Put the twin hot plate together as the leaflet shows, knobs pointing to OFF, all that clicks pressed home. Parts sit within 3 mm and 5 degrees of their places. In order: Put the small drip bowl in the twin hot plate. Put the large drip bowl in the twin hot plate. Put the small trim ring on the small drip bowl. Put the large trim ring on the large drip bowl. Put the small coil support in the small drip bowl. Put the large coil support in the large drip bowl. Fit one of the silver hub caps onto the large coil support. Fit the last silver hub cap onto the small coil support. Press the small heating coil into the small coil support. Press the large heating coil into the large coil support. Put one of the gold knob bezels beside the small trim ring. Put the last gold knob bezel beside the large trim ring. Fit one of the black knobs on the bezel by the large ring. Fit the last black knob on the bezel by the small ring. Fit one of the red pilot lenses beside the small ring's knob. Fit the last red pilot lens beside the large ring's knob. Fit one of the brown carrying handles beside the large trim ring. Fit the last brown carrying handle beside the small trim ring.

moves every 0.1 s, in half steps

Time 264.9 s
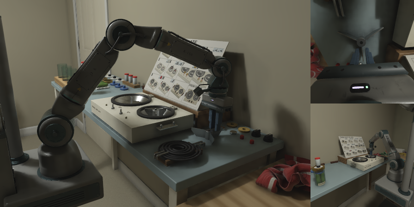C517 R557596480500600500446500584018e473511474

R500516500
R500510500
R500506500
hold
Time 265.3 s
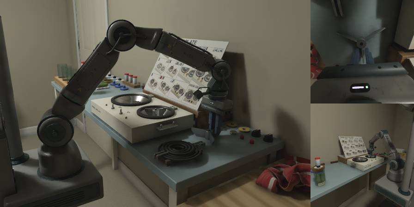C517 R557598480500600500446500584018e474512474

R500500500
hold
R500498500500500500482
hold
R500500500
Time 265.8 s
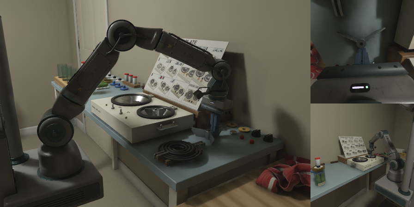C517 R557598480500600500446500584001e474512474

hold
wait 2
R500486500
R500470500
R498448499
